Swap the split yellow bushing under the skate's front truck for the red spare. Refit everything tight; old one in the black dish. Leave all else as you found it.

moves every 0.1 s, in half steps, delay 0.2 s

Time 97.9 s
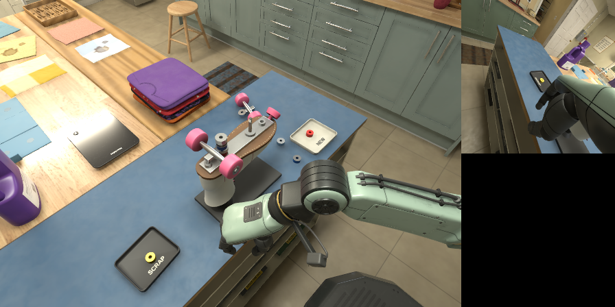C550 R504656312499600500400499506018t519530649i520582650m508552589r487549579e619608300

R582498548500494500500
R574500558500496500500
R549500543500496497500
R518502519500498497500
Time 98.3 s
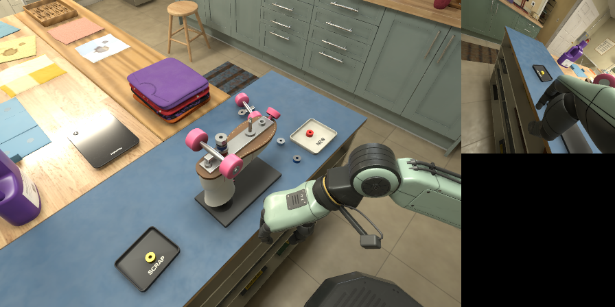C550 R526654320499600500400499502018t519530649i520582650m508552589r487549579e637607292

hold
hold
hold
R506500516
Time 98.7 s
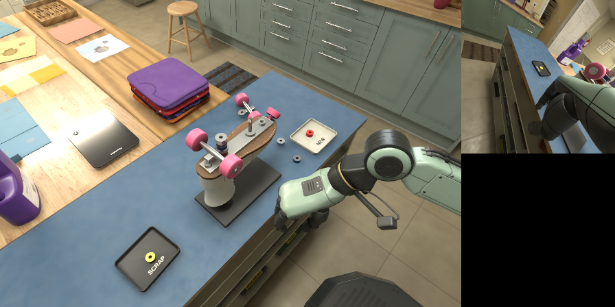C550 R530654324500600500400500501018t519530649i520582650m508552589r487549579e637606291

R511502532
R513504544
R515506550
R515506552
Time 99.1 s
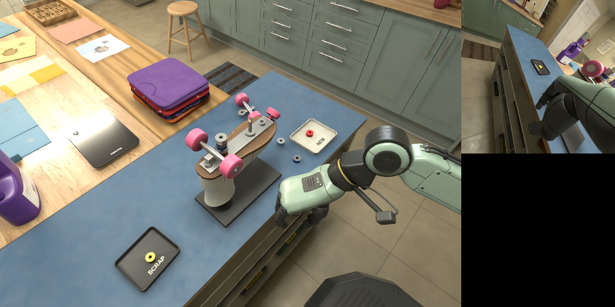C550 R531655328500600500400500501018t519530649i520582650m508552589r487549579e636607291

R517504551
R517504551
R517506551
R515506552
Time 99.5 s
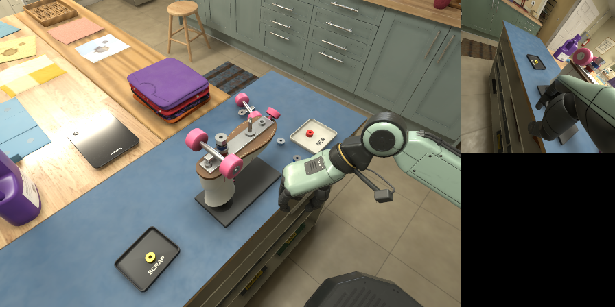C550 R535656340500600500400500501018t519530649i520582650m508552589r487549579e630607290

R515504552
R517504551
R515504550
R515506550
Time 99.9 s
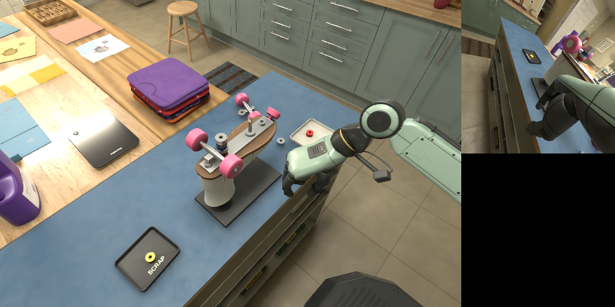C550 R539657352500600500400500501018t519530649i520582650m508552589r487549579e625608293

R515504552
R517504551
R517504551
R515504550
